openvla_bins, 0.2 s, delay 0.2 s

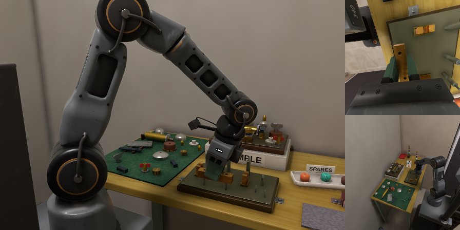R 111 151 741, -26 89 37, 44 -23 87, 22. Base. Camera 1261, -1 -97 -25

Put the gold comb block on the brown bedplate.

128 131 129 128 128 128 37 128 128 128
